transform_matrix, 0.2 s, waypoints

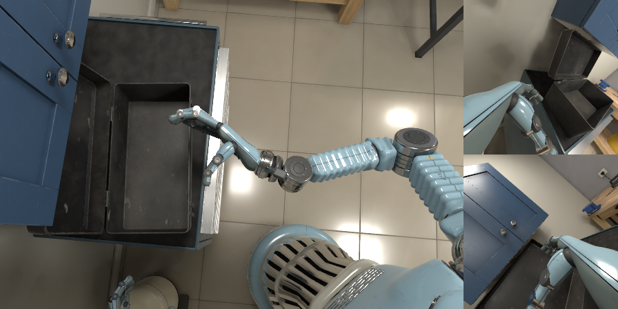R 551 74 269, 19 98 0, 98 -19 3, 108, tips 16 9 119, 25 170 118, 7 170 118, -11 171 113, -28 166 93. L 366 365 133, 18 -87 -45, -88 -35 31, 108, tips 16 -23 126, 25 -155 127, 6 -155 127, -11 -156 122, -28 -156 103. Camera 356 117 1111, 15 -13 -98, -65 -76 0
right matrix: -0.030 0.982 0.187 0.551 0.005 -0.187 0.982 0.074 1.000 0.031 0.001 0.269; gripper: 0.108; thumb: 0.016 0.009 0.119; index: 0.025 0.170 0.118; middle: 0.007 0.170 0.118; ring: -0.011 0.171 0.113; little: -0.028 0.166 0.093
left matrix: 0.428 -0.885 0.183 0.366 -0.345 -0.347 -0.872 0.365 0.835 0.310 -0.454 0.133; gripper: 0.108; thumb: 0.016 -0.023 0.126; index: 0.025 -0.155 0.127; middle: 0.006 -0.155 0.127; ring: -0.011 -0.156 0.122; little: -0.028 -0.156 0.103

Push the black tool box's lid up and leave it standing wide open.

right matrix: -0.029 0.981 0.190 0.551 0.006 -0.190 0.982 0.073 1.000 0.030 0.000 0.269; ring: -0.012 0.171 0.113; little: -0.028 0.167 0.091
left matrix: 0.428 -0.886 0.178 0.365 -0.345 -0.343 -0.874 0.365 0.835 0.313 -0.452 0.133; middle: 0.007 -0.155 0.127
